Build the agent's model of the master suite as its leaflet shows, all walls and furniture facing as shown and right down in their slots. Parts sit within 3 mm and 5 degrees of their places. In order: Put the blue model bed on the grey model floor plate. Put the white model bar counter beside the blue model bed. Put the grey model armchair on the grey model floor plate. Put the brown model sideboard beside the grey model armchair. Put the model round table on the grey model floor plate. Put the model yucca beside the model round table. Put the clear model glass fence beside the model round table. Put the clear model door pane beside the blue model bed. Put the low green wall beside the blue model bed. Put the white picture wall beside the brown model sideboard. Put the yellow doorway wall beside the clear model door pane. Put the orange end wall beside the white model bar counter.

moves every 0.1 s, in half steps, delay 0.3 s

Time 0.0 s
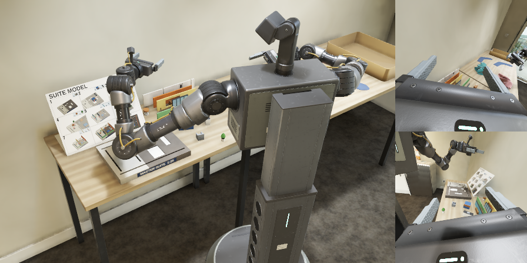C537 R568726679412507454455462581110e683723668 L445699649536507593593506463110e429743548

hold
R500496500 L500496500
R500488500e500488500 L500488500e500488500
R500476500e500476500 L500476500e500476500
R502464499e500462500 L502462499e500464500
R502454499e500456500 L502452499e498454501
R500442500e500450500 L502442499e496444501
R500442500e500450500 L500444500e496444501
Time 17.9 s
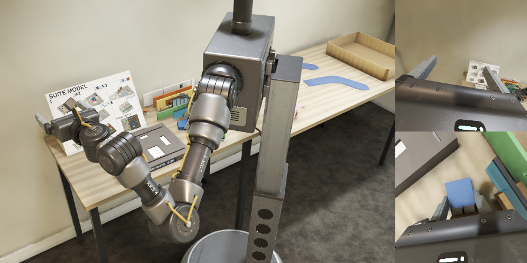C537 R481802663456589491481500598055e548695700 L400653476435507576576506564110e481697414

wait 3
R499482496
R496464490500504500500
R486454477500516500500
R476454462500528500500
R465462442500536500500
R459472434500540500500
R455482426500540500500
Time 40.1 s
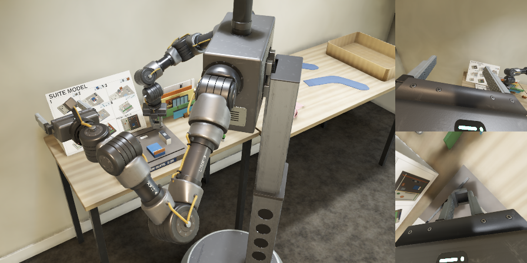C537 R446787644502597523600500494031e483698671 L400653476435507576576506564110e481697414

R438498435500560500500e431470402
R438502435500560500500e441478393
R445506439500558500500e455486393
R458510452500552500500e470498405
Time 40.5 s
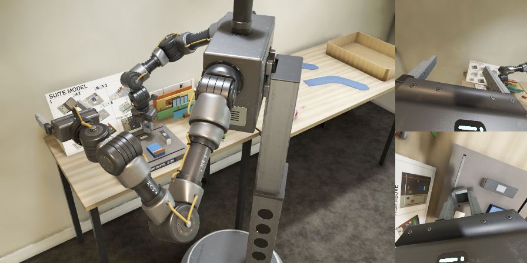C537 R436786634511597521589500454031e469691657 L400653476435507576576506564110e481697414

R470514467500544500500e484510419
R482516482500532500500
R490516490501520501500
R497514497
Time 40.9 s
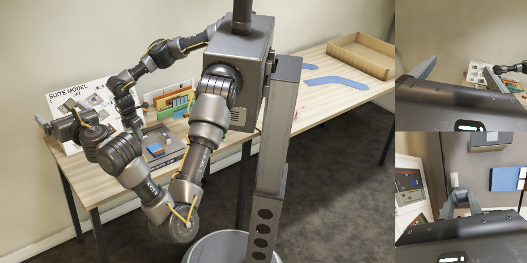C537 R426788623518597515565499424031e460688636 L400653476435507576576506564110e481697414

R500510500
hold
R500502500
hold
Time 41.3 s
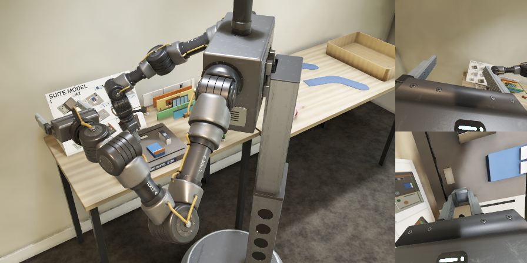C537 R424791621520597513555500417031e459691627 L400653476435507576576506564110e481697414

hold
hold
hold
hold
hold
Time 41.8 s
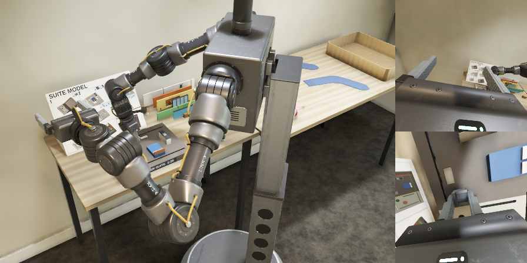C537 R424791621519597513556500417031e459691626 L400653476435507576576506564110e481697414

R500502503497502500500
R500504503
R500506503
R500508500
R500508500
R499508499
R499508499
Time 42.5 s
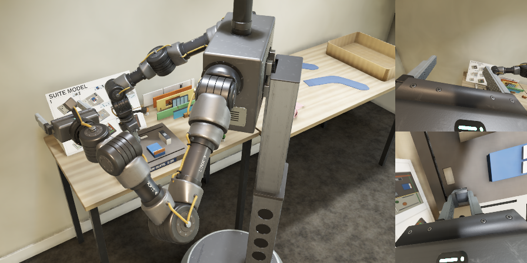C537 R424792621520597512555499416031e459691626 L400653476435507576576506564110e481697414

R500510500
hold
R501504501
hold
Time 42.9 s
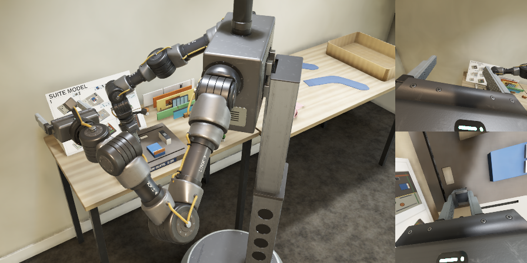C537 R424794621520597512555499416031e460693623 L400653476435507576576506564110e481697414

R501504501500500500500
hold
hold
R501504501500500500510
R501504501500500500508
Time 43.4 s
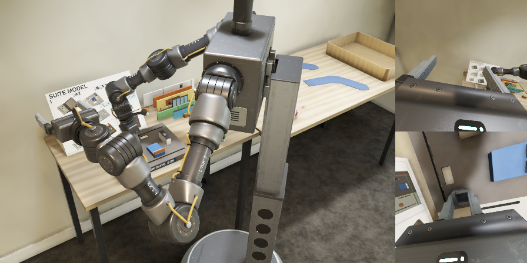C537 R424794621519597513555500417031e460693621 L400653476435507576576506564110e481697414

hold
hold
hold
R500498500
hold
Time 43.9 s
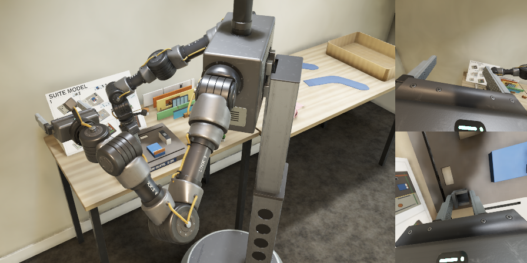C537 R424795621520597513555500417039e460694621 L400653476435507576576506564110e481697414

hold
R500500500
R500498500
R500482500
R504460501500498500500
R516442513500490500500
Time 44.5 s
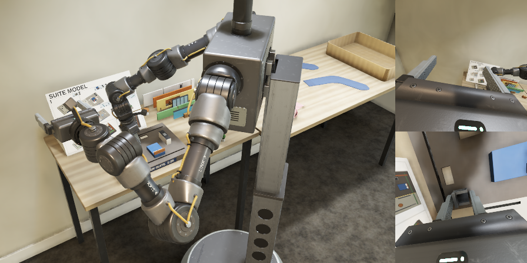C537 R424795621520597513555500417039e460693621 L400653476435507576576506564110e481697414

R535434527501482499504e503448613
R562444545501474499500e507438620
R588460557501470496508e514436613
R603480564503468494500e523444602
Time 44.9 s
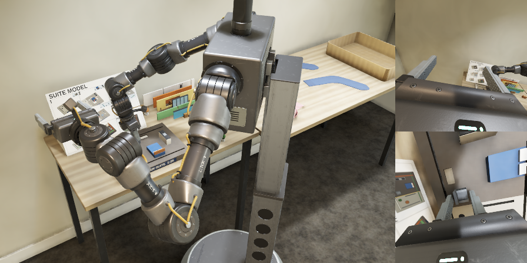C537 R425788622519597513557500418039e459689632 L400653476436507576576506564110e481697414

R605490568503466494505e528460588
R605498568503464494500e535480578
R602500568503462494504e541488575
R598500564504460496500
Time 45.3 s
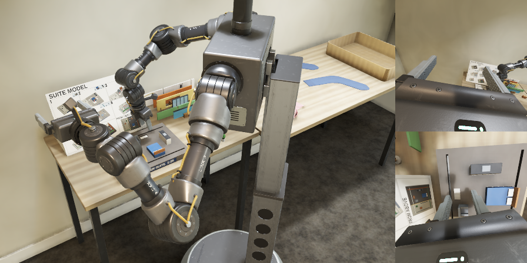C537 R439779632517597519572501430047e462678654 L400653476436507576576506564110e481697414

R593498562504460496504
R591498562506460497500
R591500562506460497500
R591500559506460497500
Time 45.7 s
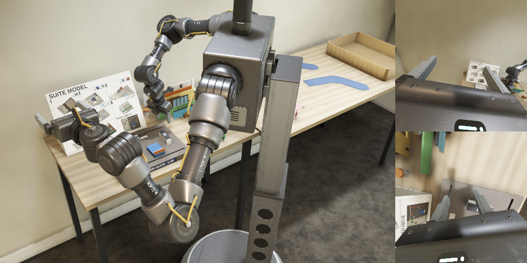C537 R459779645514596525587500451056e469674669 L400653476436507576576506564110e481697414

R591498559506460497500
R592498561504460499500
R593500562504460499500e588508565
R595500564506460500500e619518573
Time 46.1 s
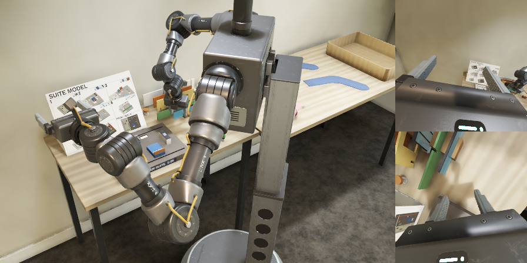C537 R477779657507595532597500477060e479674681 L400653476436507576576506564110e481697414

R596500565506462500500e656522579
R595502564504466501500e691514578
R589504561504472501500e702494566
R581508558504474501500e695470551
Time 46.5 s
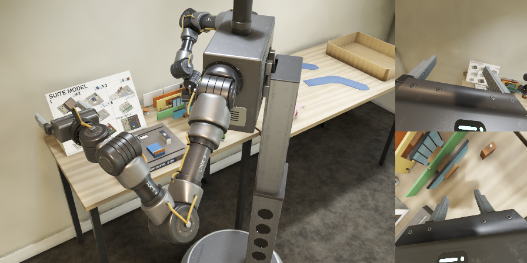C537 R494779669499594535600500504060e495675694 L400653476436507576576506564110e481697414

R569514552503474503500
R551520548503476503500
R531524542503480503500e588482503
R514528531500486503500
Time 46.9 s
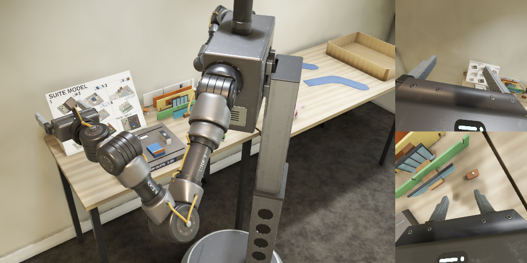C537 R512780682491593537597499524060e532675707 L400653476436507576576506564110e481697414

R503526520500492503500
R496520510
R494514503
R496508501
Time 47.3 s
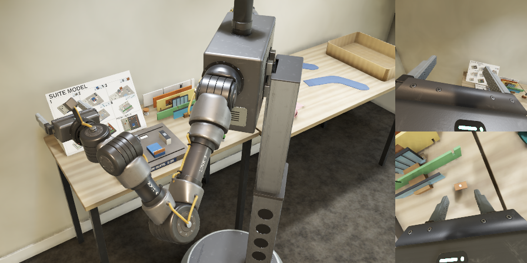C537 R520784690486592537593499537060e551671709 L400653476436507576576506564110e481697414

hold
hold
R500500500
hold
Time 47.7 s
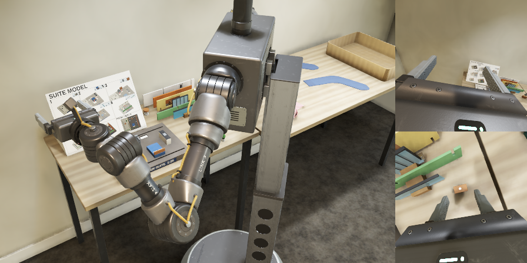C537 R520787692485592537592500539060e550672708 L400653476435507576576506564110e481697414

R499504501
R496518507
R493532513
R490544518
R490544518
R492538514
